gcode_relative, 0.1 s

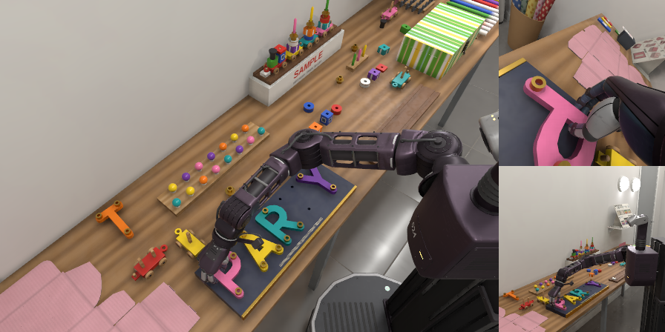R 582 0 41, -2 1 -100, 67 74 -1, 17, tips 13 22 105, 20 52 106, 5 53 105, -9 36 47, -18 35 42. Base. Camera 489 378 994, 1 -61 -79, -100 -1 -1

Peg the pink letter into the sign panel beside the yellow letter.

G91 G1 X-0.1 Y0.0 Z-0.5 A0.0 B0.0 C0.0 S3.8
M100 (thumb) -0.5 -6.0 1.5
M100 (index) 0.5 3.5 1.0
M100 (middle) 0.0 2.5 1.0
